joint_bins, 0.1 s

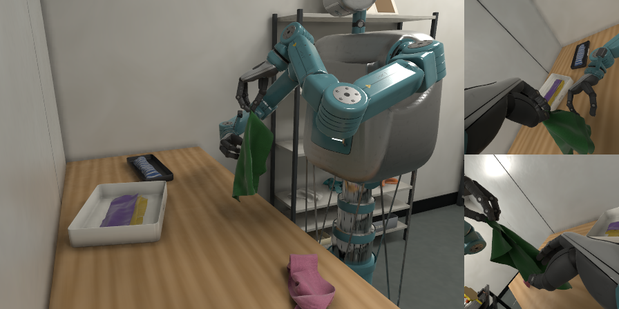R joints 21 50 -43 104 136 -35 -9, 383 -85 219, -35 92 -15, 94 35 0, 32, tips 16 23 124, 21 70 125, 4 70 125. L joints 75 15 -58 126 48 -101 54, 394 -24 367, 8 -6 -99, -81 58 -10, 0, tips 14 -43 123, 24 -53 125, 5 -54 125. Torso joints 367. Base. Camera 839 903 532, -37 -89 -29, -92 39 -2

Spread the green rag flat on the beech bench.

128 127 126 130 126 131 129 86 128 128 128 128 128 128 128 128 128 128 128 128 128 128 128 128 0 128 128 128 128 128 128 128 128 128 128 128 128 128
